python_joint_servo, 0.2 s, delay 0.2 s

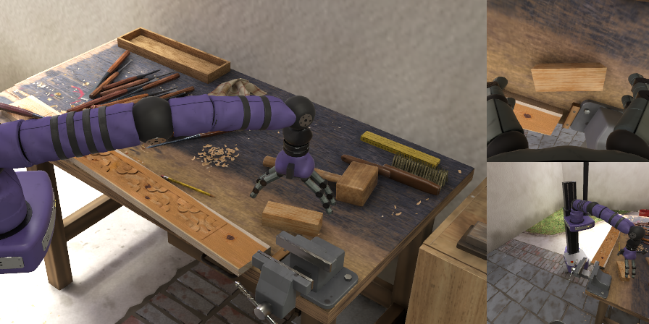R joints 5 75 41 37 140 -77 -137, 743 79 74, 0 0 -100, 92 -40 0, 126, tips 18 -94 133, 18 94 134, -18 94 134, -18 -94 134. Torso joints 513. Camera 488 -1340 1204, 8 81 -58, 100 -9 1
arm.servo_j([0.079, 1.307, 0.712, 0.637, 2.439, -1.346, -2.398])
arm.gripper.move(0.126)
arm.move_thumb(0.018, -0.094, 0.133)
arm.move_index(0.018, 0.094, 0.134)
arm.move_middle(-0.018, 0.094, 0.134)
arm.move_ring(-0.018, -0.094, 0.134)
torso.move(0.513)

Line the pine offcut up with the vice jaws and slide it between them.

arm.servo_j([0.085, 1.342, 0.709, 0.651, 2.424, -1.302, -2.382])
arm.move_thumb(0.018, -0.086, 0.137)
arm.move_index(0.018, 0.086, 0.138)
arm.move_middle(-0.018, 0.086, 0.138)
arm.move_ring(-0.018, -0.086, 0.138)
